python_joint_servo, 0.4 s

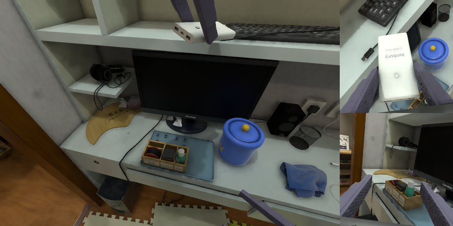R joints -12 80 -54 128 38 38 -6, 281 -119 189, 50 87 0, 87 -50 0, 93. L joints 120 30 -73 99 91 -87 28, 503 44 544, 60 -30 -74, -64 -73 -22, 67. Torso joints 391. Base. Head 14 42. Camera 151 20 607, 72 18 -67, 24 -97 0
right.servo_j([-0.215, 1.401, -0.947, 2.237, 0.655, 0.660, -0.112])
right.gripper.move(0.093)
left.servo_j([2.091, 0.532, -1.270, 1.733, 1.583, -1.527, 0.487])
left.gripper.move(0.067)
torso.move(0.391)
base.move(0.000, 0.000, 0.000)
head.move(0.244, 0.733)

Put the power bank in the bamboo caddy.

right.servo_j([-0.217, 1.401, -0.946, 2.239, 0.657, 0.661, -0.114])
left.servo_j([1.951, 0.716, -1.288, 1.947, 1.588, -1.503, -0.087])
left.gripper.move(0.057)
